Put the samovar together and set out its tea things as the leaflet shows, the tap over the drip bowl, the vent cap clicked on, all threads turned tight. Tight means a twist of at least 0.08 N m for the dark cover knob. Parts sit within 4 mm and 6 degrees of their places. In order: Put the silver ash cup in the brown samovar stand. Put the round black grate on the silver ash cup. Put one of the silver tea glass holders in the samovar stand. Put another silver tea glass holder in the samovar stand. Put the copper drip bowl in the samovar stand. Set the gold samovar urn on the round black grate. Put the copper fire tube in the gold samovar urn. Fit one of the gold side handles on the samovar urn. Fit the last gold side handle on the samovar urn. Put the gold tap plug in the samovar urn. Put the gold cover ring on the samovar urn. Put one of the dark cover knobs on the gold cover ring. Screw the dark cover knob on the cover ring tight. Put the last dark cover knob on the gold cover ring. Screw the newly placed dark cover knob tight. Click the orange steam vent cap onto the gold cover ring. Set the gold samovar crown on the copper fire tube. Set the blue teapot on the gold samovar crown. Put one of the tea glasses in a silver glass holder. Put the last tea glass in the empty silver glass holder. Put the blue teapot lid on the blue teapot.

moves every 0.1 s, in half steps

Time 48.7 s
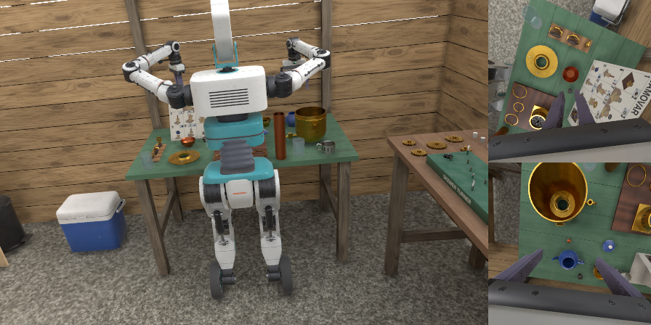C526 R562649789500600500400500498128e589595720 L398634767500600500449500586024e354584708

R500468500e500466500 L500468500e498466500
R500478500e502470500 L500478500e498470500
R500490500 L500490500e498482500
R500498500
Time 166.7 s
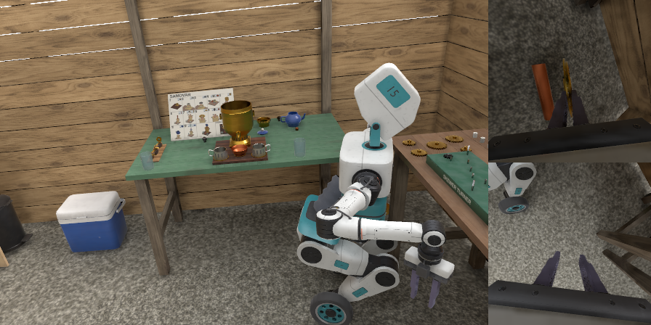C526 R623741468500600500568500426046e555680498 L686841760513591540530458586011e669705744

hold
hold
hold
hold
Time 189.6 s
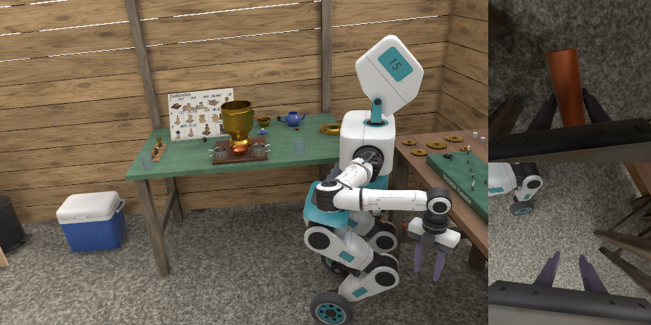C526 R623712468500600500568500426046e555654498 L677858722519597513532481593058e666719722

R500462500e500460500 L500458498e498458502
R500462500e500460500 L500460500e498460502
R500464498e500462500 L500460500e498460502
R498460498e500460500 L500456500e500456504
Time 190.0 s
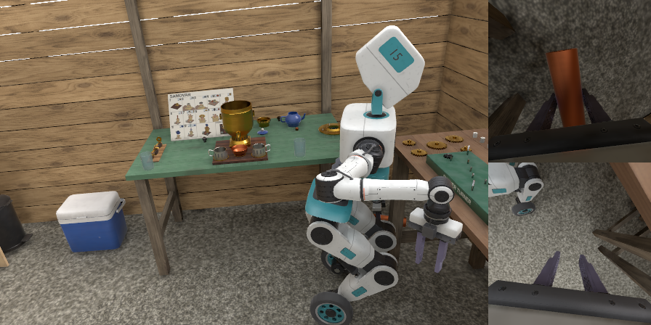C526 R623703468500600500568500426046e555645498 L677850722519597513532481593058e666710722

R498460500e500460500 L500454500e500456504
R500460500e500460500 L500456500e500458502
R500462500e500460500 L500458500e498458500
R500458500e500458500 L502456500e498456502
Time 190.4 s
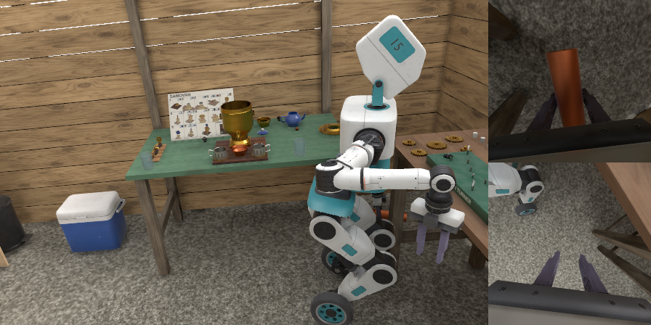C526 R623696468500600500568500426046e555637498 L677842722519597513532481593058e666701722

R500458500e500456500 L500456500e498456502
R500458500e500458500 L500454500e500454504
R500460498e500458500 L500456500e500456504
R500462498e500460500 L502458500e500458502
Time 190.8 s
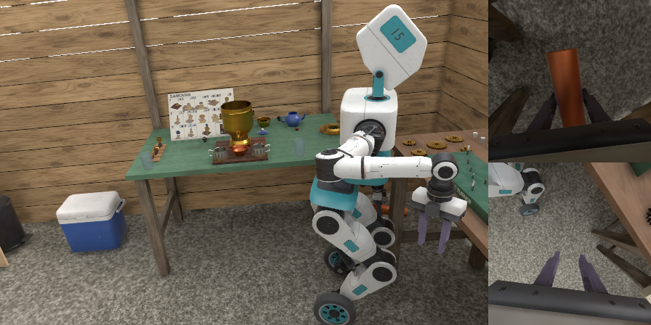C526 R623685468500600500568500426046e555627498 L677831722519597513532481593058e666692722

R500464500e500462500 L500460500e498460500
R500460500e500460500 L500456498e498458502
R500458500e500458500 L500454500e500456504
R500458500e500458500 L502454500e500456504
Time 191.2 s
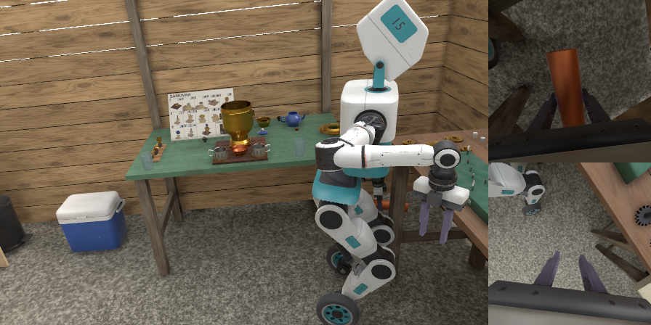C526 R623677468500600500568500426046e555618498 L677824722519597514532481593058e666683722

R498460500e500460500 L500456500e498456502
R498458500e500458500 L500456500e498456502
R500460500e500458500 L500458500e498458502
R500460500e500460500 L500456500e500458502
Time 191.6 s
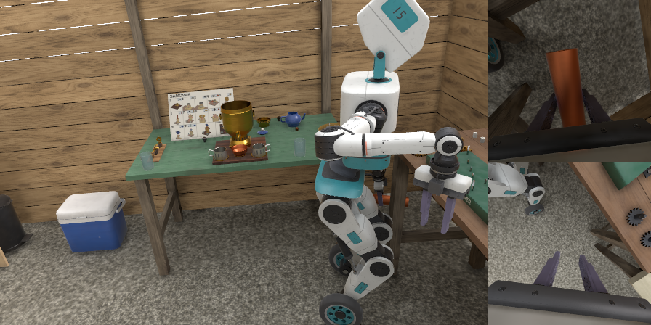C526 R623667468500600500568500426046e555609498 L677814722519597513532481593058e666674721

R500460498e500458500 L500454500e500456504
R500460498e500458500 L502454500e500456504
R500460500e500460500 L500456500e500458502
R500460500e500460500 L500458500e498458502
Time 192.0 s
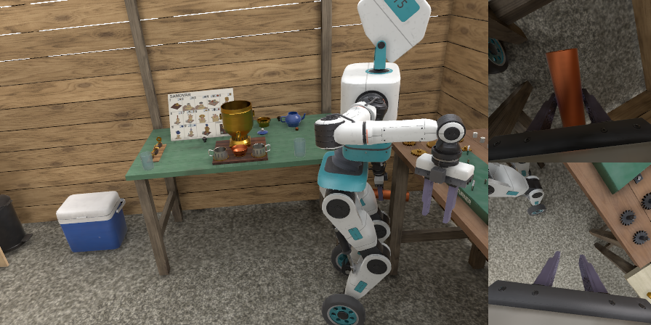C526 R623658468500600500568500426046e555600498 L677804722519597513532481593058e666665722

R500464500e500460500 L500462500e498462500
R500470500e500462500 L500466500e496466496
R498478500e498466502 L502474498e494472494
R500484500e498478500 L500482498e496484494
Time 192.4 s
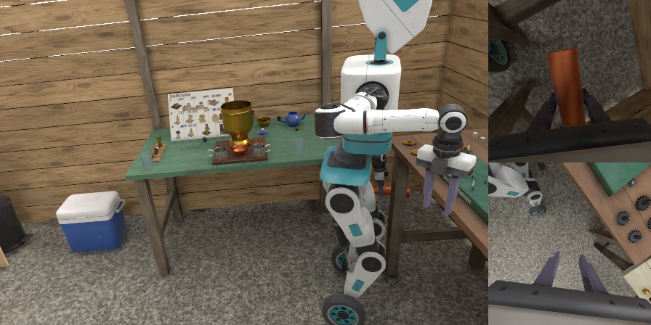C526 R623653468500600500568500426046e555592498 L677799722519597513532481593058e666658720

R500492500e500490500 L498488498e498492502
hold
hold
L500496500
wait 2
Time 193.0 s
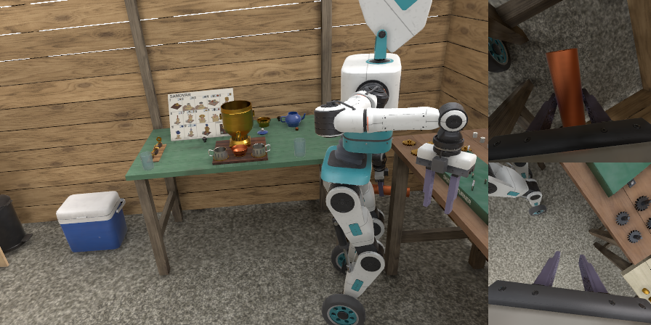C526 R623652468500600500568500426046e555591498 L677798722519597513532481593058e666657720

L500488504498494500500
L500478512498484500500
L502462524496472500500
L504444530494460500500
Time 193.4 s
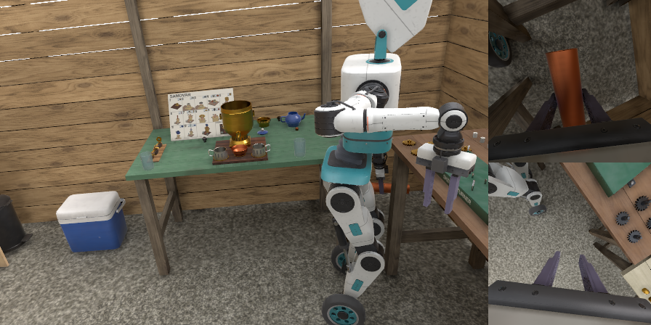C526 R623652468500600500568500426046e555591498 L677795724517598514524482595058e667653724

L510426540494452498500
L512414540494450498500
L512408540496454500500
L512408536498460500500
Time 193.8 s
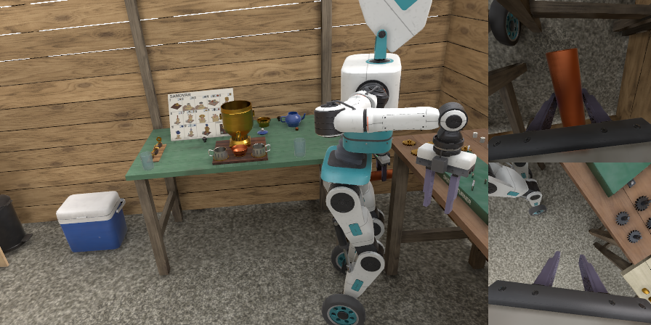C526 R623652468500600500568500426046e555591498 L679779732512598515489486598058e669636736

L508408532500464500500
L506406532500468500500
L500404530502472502500
L494404528504474504500
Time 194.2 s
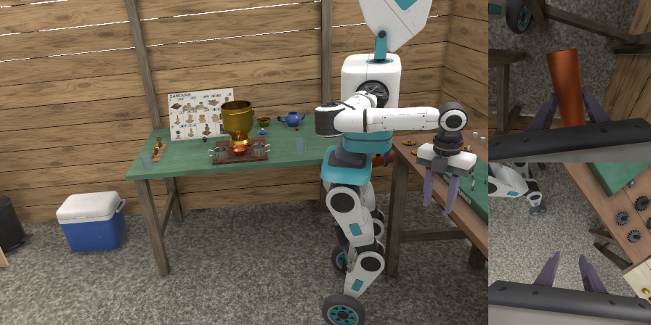C526 R623652468500600500568500426046e555591498 L680756740505598518461486591058e668617744

L486404526504478506500
L480404528506480508500
L472406526508484510500
L464408522508486512500e460428508
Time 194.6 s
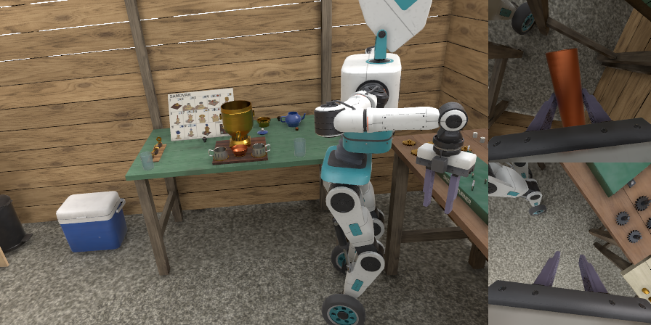C526 R623652468500600500568500426046e555591498 L676738745497598522449480584058e662598747

L456410522508488514500
L448412519508490516500
L442416519510492520500
L438418517510492522500
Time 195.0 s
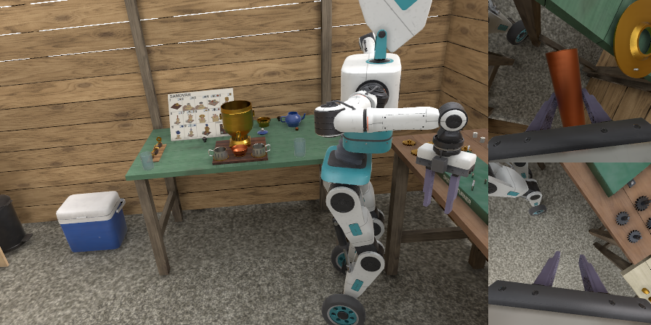C526 R623652468500600500568500426046e555591498 L664717750482594527446467577058e654583747

L432420515508494524500
L428422513508494524500
L426426509508496526500e476456486
L424428507506496528500
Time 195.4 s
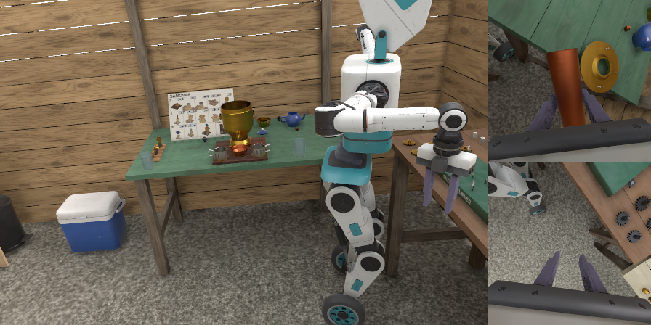C526 R623652468500600500568500426046e555591498 L649700752463588531450453573058e648571744

L420430503502496528500
L418430501500496530500
L416432497498496532500
L414434493496496534500
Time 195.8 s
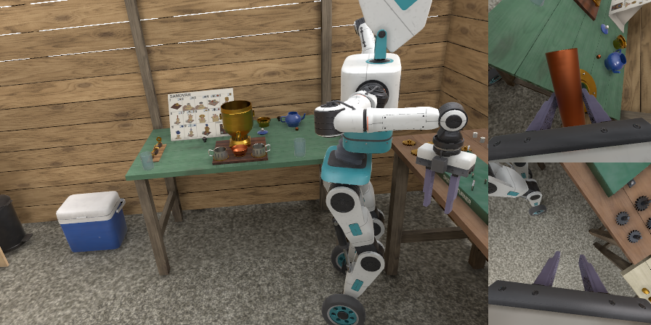C526 R623652468500600500568500426046e555591498 L631686752443577529460444572058e646562740

L410438489490496536500
L410440485486496538500
L408446481480496538500e506498494
L406450477474496540500e506508502
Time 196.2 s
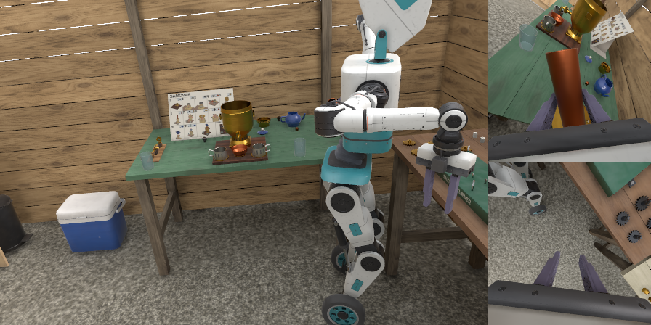C526 R623652468500600500568500426046e555591498 L611673748423561519474443578058e647559738

L404460475466496542500
L402470473460498542500
L402486471452500543500
L406500473446504541500
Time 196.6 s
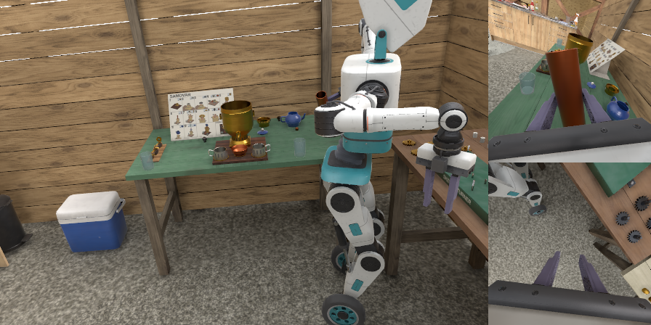C526 R623652468500600500568500426046e555591498 L589667742407537502488464593058e652567742

L418514479446506535500
L434520483454508526500
L456518488468506516500
R500500498 L474514492480506508500
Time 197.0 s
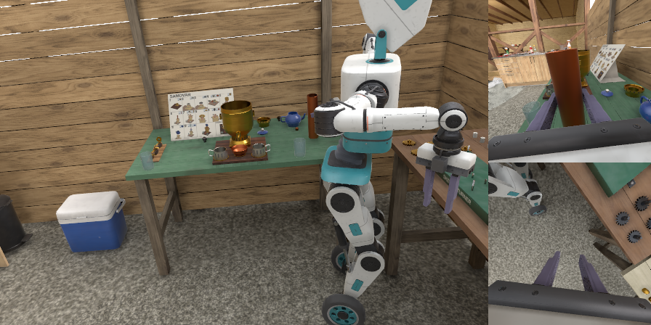C526 R623652468500600500568500426046e555591498 L576670738402518496495494600058e658586747

L488506496490504504500
hold
hold
hold
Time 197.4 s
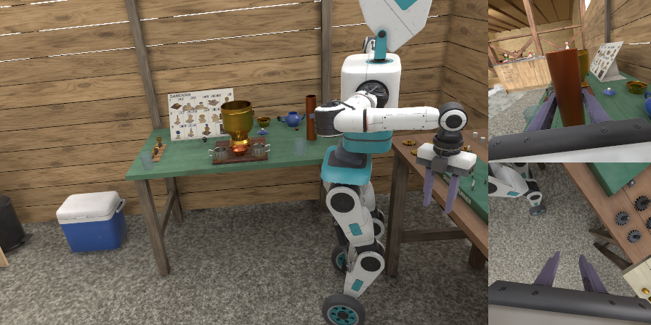C526 R623652468500600500568500426046e555591498 L573672738401515497497501600058e659589747

L500502500
L500506500502500502500
L500508500
L502508500
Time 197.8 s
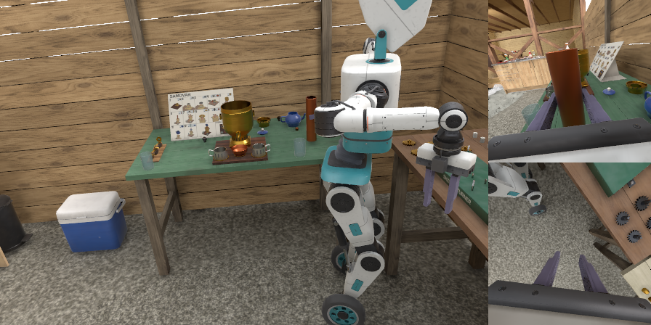C526 R623652468500600500568500426046e555591498 L573674738401515498497500600058e660591747

L502508500
L500508500
L500508500
L500506500500500502500
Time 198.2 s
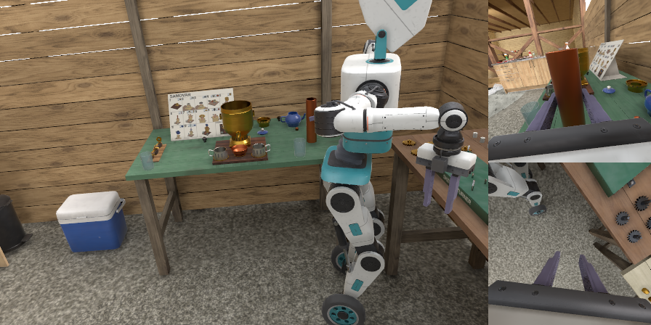C526 R623652468500600500568500426046e555591498 L573676738401515498497500600058e660594748

L500508498
L500508498
L500506500
L500506500
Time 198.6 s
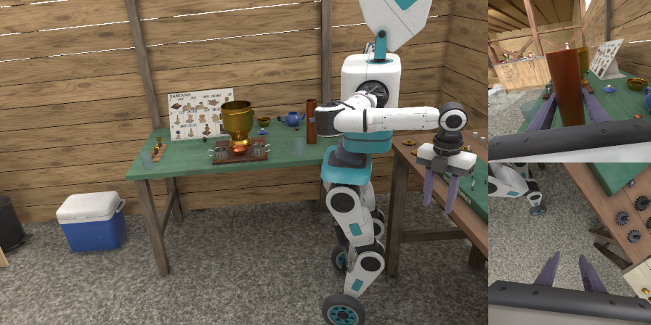C526 R623652468500600500568500426046e555591498 L573678738401514498497500600058e661596748

L500504500
hold
hold
L500498500
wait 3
L500500500500500500526
hold
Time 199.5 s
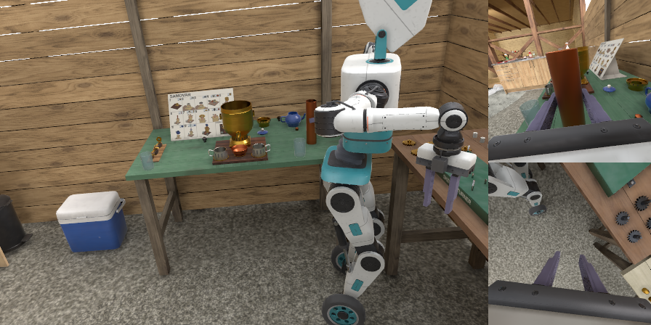C526 R623652468500600500568500426046e555591498 L573678738401514498498500600058e661597748

hold
hold
hold
hold
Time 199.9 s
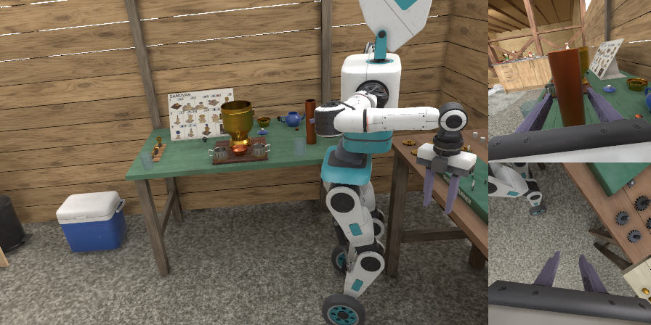C526 R623652468500600500568500426046e555591498 L573678738401514498497500600084e661597748

L504502500
L510502500
L522500500
L534496500
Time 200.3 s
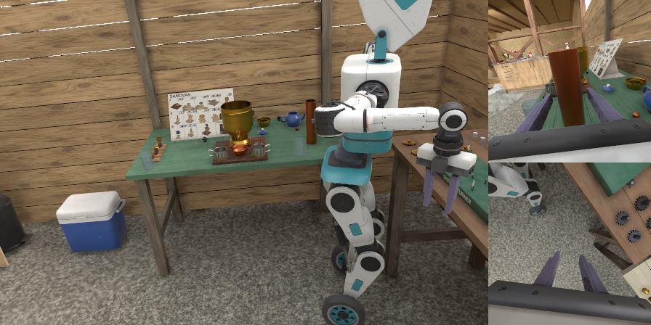C526 R623652468500600500568500426046e555591498 L576678738401514498498500600084e661596748

L544494500
L554490501
L554490499502498498500
L542500498504496492500
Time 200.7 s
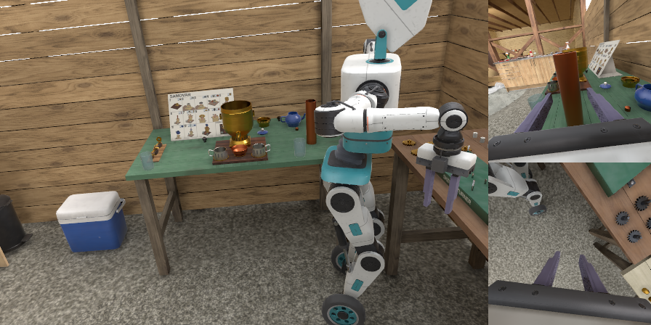C526 R623652468500600500568500426046e555591498 L588676738401516497497499600084e660592748

L540512496506494482500
L558524489510490470500
L582530481512484458500
L604534475513476446500
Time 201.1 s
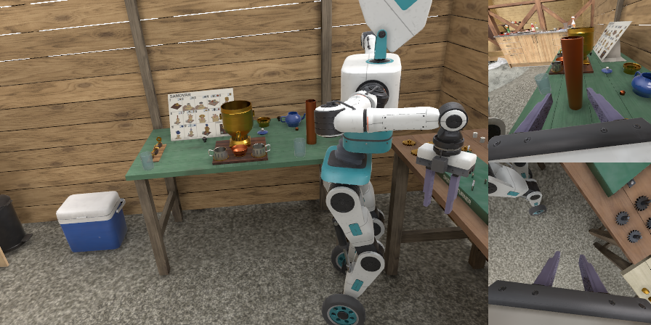C526 R623652468500600500568500426046e555591498 L603682735409541490486493599084e656582747

L616534467511470440500e438424487
L620530461507466438500
L622522455501464438500
L621516449493464440500
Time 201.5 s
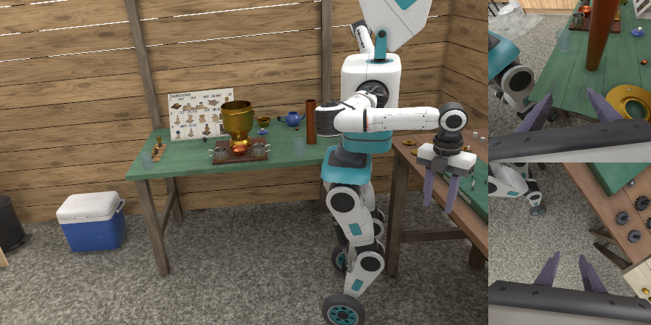C526 R623652468500600500568500426046e555591498 L626687728437574476463499593084e642567743

L621512443485464442500
L619506439477466446500
L617500435471472450500e424532505
L613494433465480452500e434550511
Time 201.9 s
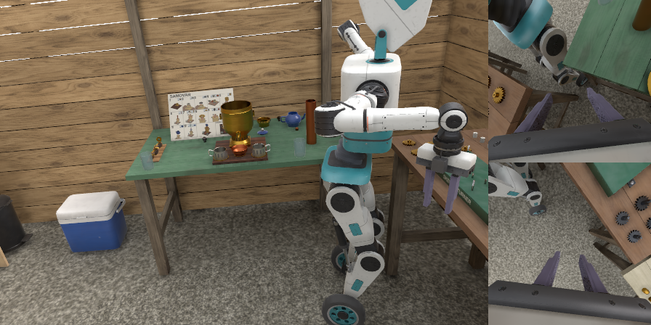C526 R623652468500600500568500426046e555591498 L652688715478586454447530579084e626567742

L611490431462490456500e456560516
L607486431462500460500
L603482431462510466500
L599476433464520470500
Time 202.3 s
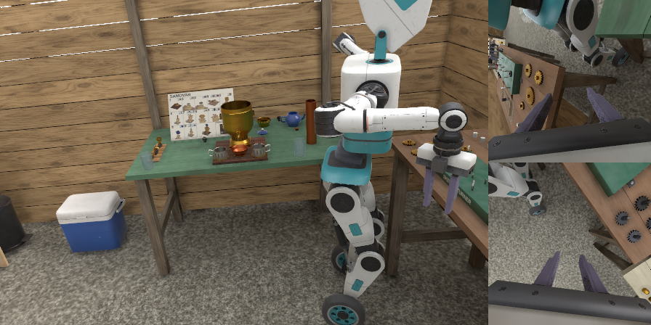C526 R623652468500600500568500426046e555591498 L678684699503569428464568564084e622582746

L595472435470532476500
L589470439480544482500
L583468441490550486500
L577462445504556490500
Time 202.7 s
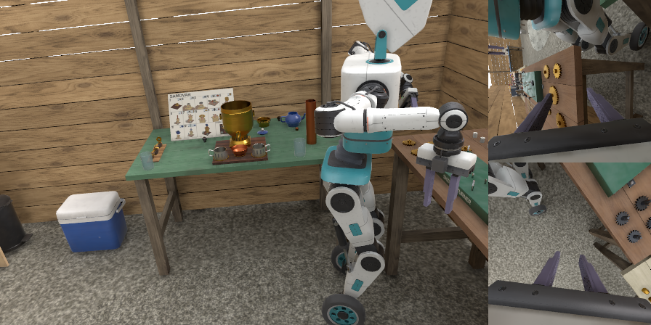C526 R623652468500600500568500426046e555591498 L698678686485560421495579561084e642595750

L573456449518558494500
L572452453534552496500
L572446459546544492500
L572440465556532485500
